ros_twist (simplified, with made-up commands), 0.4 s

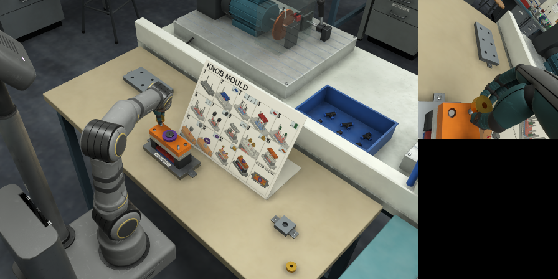R 407 239 136, 0 0 -100, 64 76 0, 23, tips 13 20 104, 17 56 105, 3 55 105. Base. Camera -243 -663 1151, 49 50 -71, 72 -70 0

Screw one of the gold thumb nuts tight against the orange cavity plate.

twist: {linear: {x: 0.001, y: 0.000, z: -0.016}, angular: {x: 0.00, y: 0.00, z: 0.00}}
gripper: {position: 0.009}
thumb: {thumb_x: 0.000, thumb_y: 0.000, thumb_z: 0.000}
index: {index_x: 0.000, index_y: 0.000, index_z: 0.000}
middle: {middle_x: 0.000, middle_y: 0.000, middle_z: 0.000}
cmd_vel: {linear: {x: 0.000, y: 0.000}, angular: {z: 0.000}}
